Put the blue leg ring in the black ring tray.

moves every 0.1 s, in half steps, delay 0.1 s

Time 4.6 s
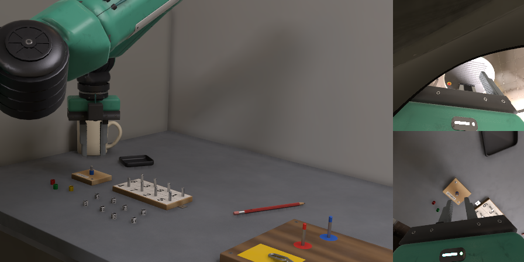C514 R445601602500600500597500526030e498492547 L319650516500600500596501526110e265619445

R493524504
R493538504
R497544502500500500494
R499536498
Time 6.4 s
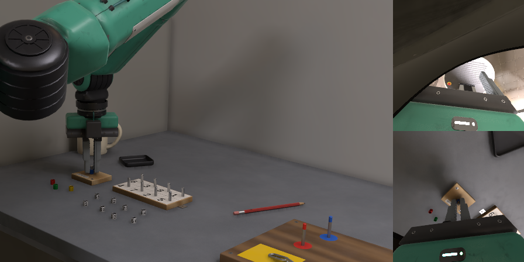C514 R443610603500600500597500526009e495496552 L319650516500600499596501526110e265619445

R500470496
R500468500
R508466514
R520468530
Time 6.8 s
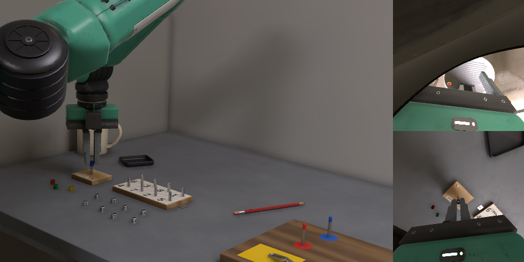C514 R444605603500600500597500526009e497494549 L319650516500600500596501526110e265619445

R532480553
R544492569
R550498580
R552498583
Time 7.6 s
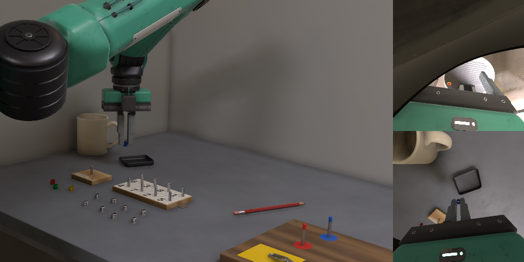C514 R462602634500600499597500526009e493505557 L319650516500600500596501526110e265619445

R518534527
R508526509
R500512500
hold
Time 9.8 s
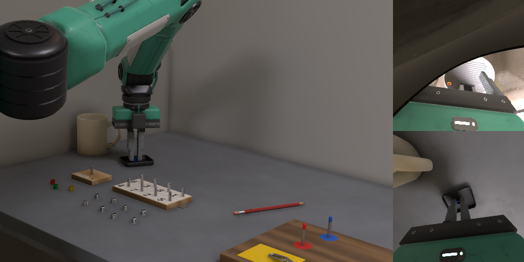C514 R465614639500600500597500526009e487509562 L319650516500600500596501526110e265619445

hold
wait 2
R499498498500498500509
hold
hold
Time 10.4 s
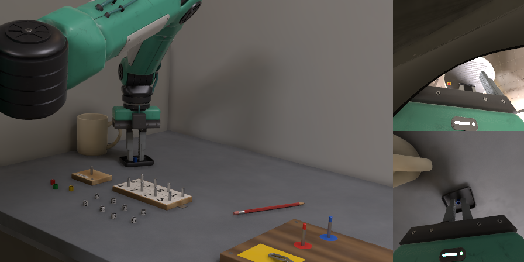C514 R465614639500600500596500527018e487510562 L319650516500600499596501526110e265619445

hold
R498488497
R498474497
R499450494
R501424490
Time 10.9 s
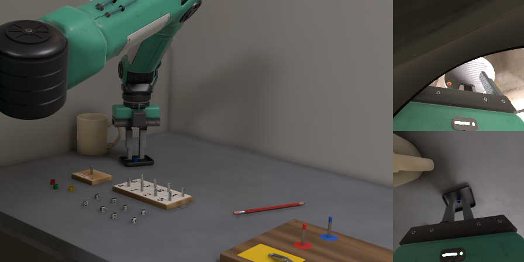C514 R465611639500600500596500527018e489507561 L319650516500600499596501526110e265619445

R504406482500502500521
R506404474
R505420472500500500538
R503440477e509468476
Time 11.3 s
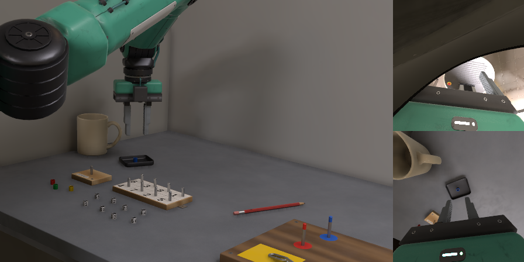C514 R466592635500600500597500526050e494497553 L319650516500600500596501526110e265619445

R501466486
R501486493
hold
hold
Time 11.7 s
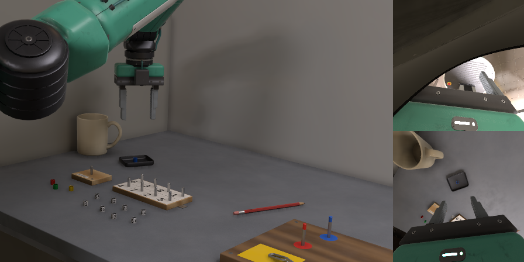C514 R466586633500600500596500526060e495494551 L319650516500600499596501526110e265619445

hold
hold
hold
hold
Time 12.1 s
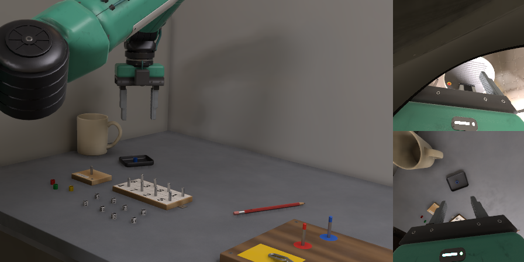C514 R466586633500600500596500526060e495494551 L319650516500600500596501526110e265619445

hold
hold
hold
hold
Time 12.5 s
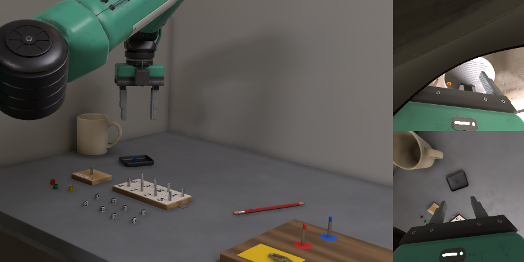C514 R466586633500600500596500526060e495494551 L319650516500600500596501526110e265619445

done
